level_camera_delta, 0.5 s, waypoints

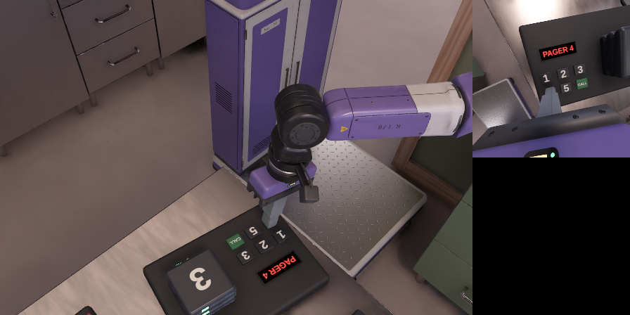R 67 743 450, -12 99 -7, -84 -14 -53, 0. Camera 789, 0 78 63, 100 0 0

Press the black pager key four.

R477477486500500501500
